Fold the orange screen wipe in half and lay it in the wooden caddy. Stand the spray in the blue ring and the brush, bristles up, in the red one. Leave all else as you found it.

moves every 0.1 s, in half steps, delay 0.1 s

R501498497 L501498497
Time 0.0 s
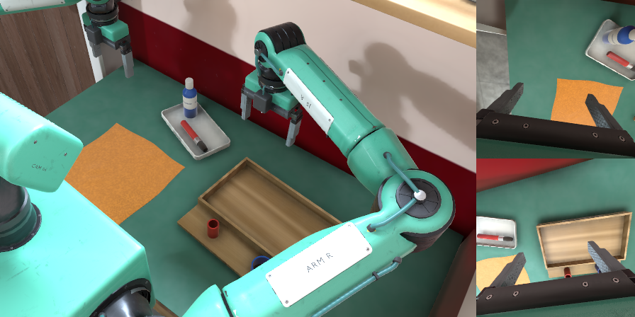C550 R524676417500600499578500437110e568631335 L430679473500600500578500437110e339637453

B498503498
B491510492
B483521484
B476531477
B469539471
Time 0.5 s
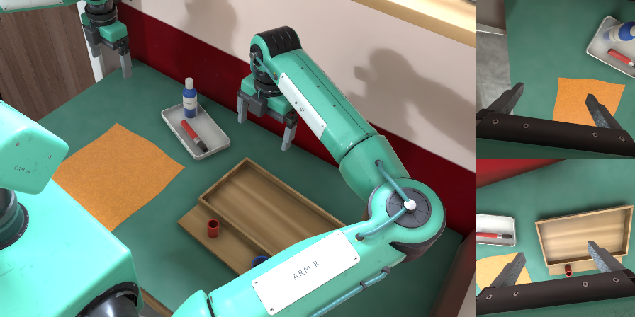C550 R520676413499600499576500435110e563631332 L428679472499600500575501434110e337637455

B465544467
B463548464
B462549463
B463546464
B467542468
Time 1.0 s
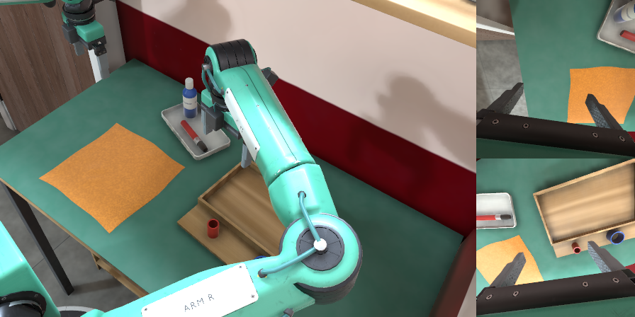C550 R502676402500600499568500426110e533631315 L417679472500600500567500426110e325637466

B472536473
B478528478
B486518486
B494508494
hold
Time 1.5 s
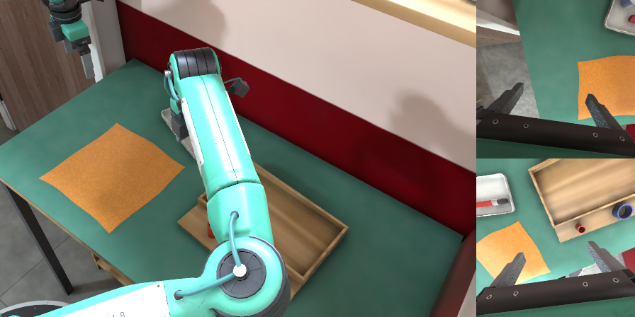C550 R487676395500600499560499420110e510631305 L409679473500600500560500420110e318637476

hold
hold
hold
hold
hold
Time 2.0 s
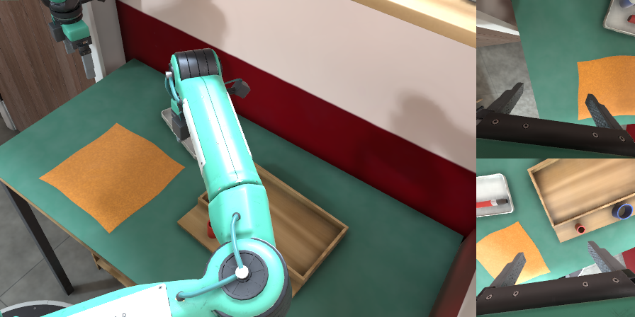C550 R487676395500600499560500420110e510631305 L410679473500600500560500420110e317637476

hold
R493504499500508500492 L501502490500508500492
R483510504500516500485 L501508482500516500485
R475516507500524500500 L500512473500524500500
R471520508500532500495 L500516467500530500495
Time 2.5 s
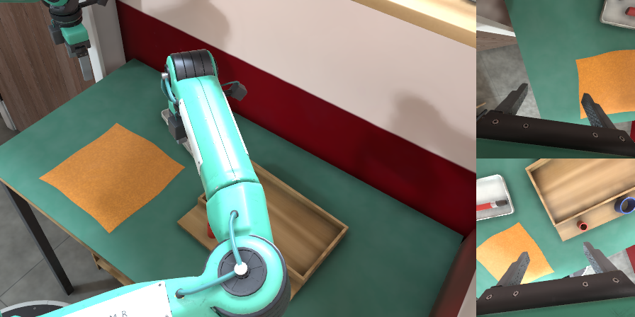C550 R485678396500600499554499416095e510631306 L410681470500600500553500415095e317637476

R468524508501534499500 L503520465500534500500
R466524510501534499495 L503520465500534500495
R466524510501536501500 L503520465500536500500
R469524510501536501496 L503520465500534500496
R469524510500534500500 L503520465500534500500
